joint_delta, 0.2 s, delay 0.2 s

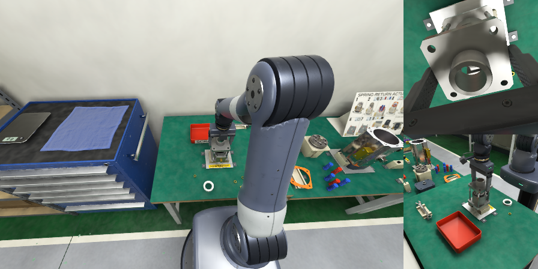R joints -5 29 100 0 51 5, 455 35 164, 1 0 -100, 0 -100 0, 90. Torso joints 532. Base. Head -3 50. Camera 18 150 753, 64 -3 -77, -5 -100 0

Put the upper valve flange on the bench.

R383459553499488618489 B500500500 E500500
